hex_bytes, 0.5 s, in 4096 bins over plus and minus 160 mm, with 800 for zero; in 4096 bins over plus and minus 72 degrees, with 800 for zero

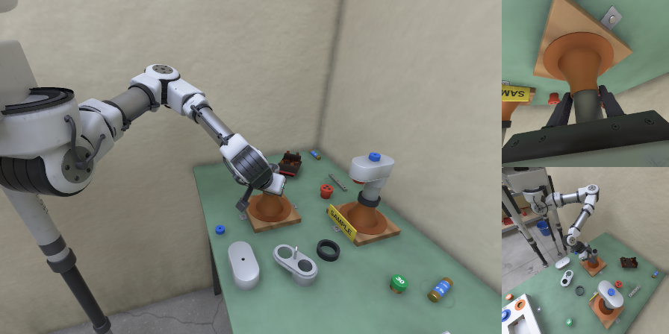R 68 430 591, 29 74 61, -90 0 44, 50. Base. Camera 519, 1 51 86, 100 -2 0

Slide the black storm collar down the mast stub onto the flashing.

800800800800800800476800800800
